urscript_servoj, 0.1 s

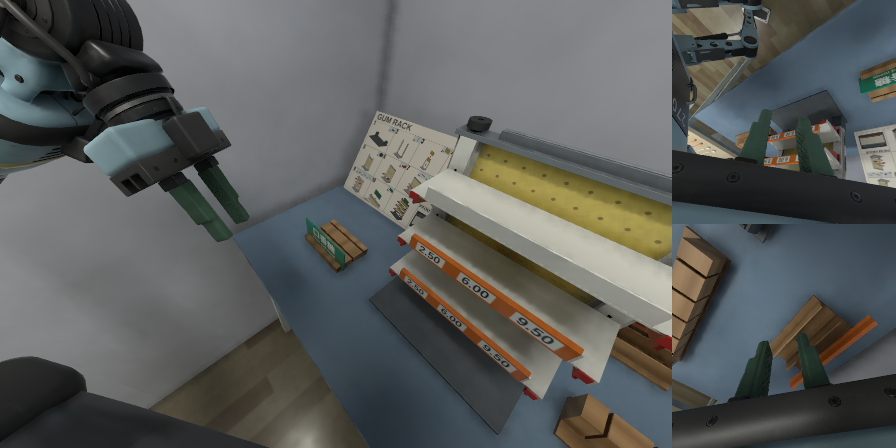R joints 120 68 -84 96 87 -102 -74, 493 -456 164, -10 -11 -99, 97 20 -12, 28. L joints 120 55 -54 118 -57 98 -15, 388 187 334, -13 -44 -89, 99 -1 -14, 28. Torso joints 337. Base. Head 12 43. Camera 218 16 522, 71 15 -69, 21 -98 0
servoj([2.0944, 1.1880, -1.4642, 1.6775, 1.5118, -1.7840, -1.2989]) # right
rq_move(190) # right
servoj([2.0889, 0.9555, -0.9458, 2.0674, -0.9919, 1.7101, -0.2703]) # left
rq_move(191) # left
set_torso([0.337])
set_base([0.000, 0.000, 0.0000])
set_head([0.2101, 0.7587])

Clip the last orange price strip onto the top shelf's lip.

servoj([2.0950, 1.1885, -1.4639, 1.6803, 1.5115, -1.7837, -1.2966]) # right
servoj([2.0882, 0.9569, -0.9455, 2.0668, -0.9910, 1.7112, -0.2723]) # left
set_base([0.000, -0.005, 0.0201])
